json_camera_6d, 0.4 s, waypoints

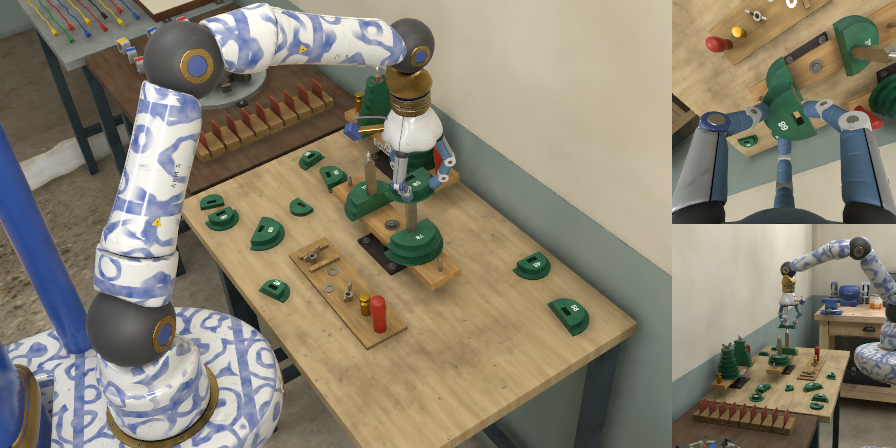R 126 -65 1305, 10 73 68, 46 -64 62, 42, tips 0 -26 146, 27 15 146, -25 15 146. Base. Camera 1040, -10 -74 -67
{"arm": {"position": [0.126, -0.065, 1.305], "rotation": [-0.880, -0.251, 0.403, 0.464, -0.635, 0.617], "gripper": 0.042, "thumb": [0.000, -0.026, 0.146], "index": [0.027, 0.015, 0.146], "middle": [-0.025, 0.015, 0.146]}, "base": [0.000, 0.000, 0.000]}

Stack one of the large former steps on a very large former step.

{"arm": {"position": [0.129, -0.037, 1.331], "rotation": [-0.880, -0.252, 0.403, 0.465, -0.635, 0.617], "gripper": 0.028, "thumb": [0.000, -0.008, 0.138], "index": [0.002, 0.000, 0.133], "middle": [-0.003, 0.003, 0.135]}, "base": [0.000, 0.000, 0.000]}
